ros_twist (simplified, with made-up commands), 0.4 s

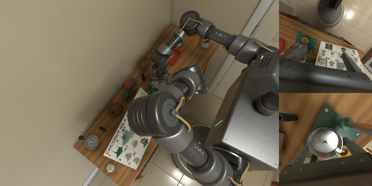R 519 -142 928, 0 0 -100, -75 -66 0, 110. L 325 25 1206, 0 0 -100, -10 100 0, 110. Base. Camera 256 344 1993, 30 -30 -91, -86 -50 -11

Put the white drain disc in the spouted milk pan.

right_twist: {linear: {x: 0.002, y: -0.004, z: 0.124}, angular: {x: 0.00, y: 0.01, z: -0.02}}
right_gripper: {position: 0.076}
left_twist: {linear: {x: 0.000, y: 0.000, z: 0.000}, angular: {x: 0.00, y: 0.00, z: 0.00}}
left_gripper: {position: 0.110}
cmd_vel: {linear: {x: 0.000, y: 0.000}, angular: {z: 0.000}}
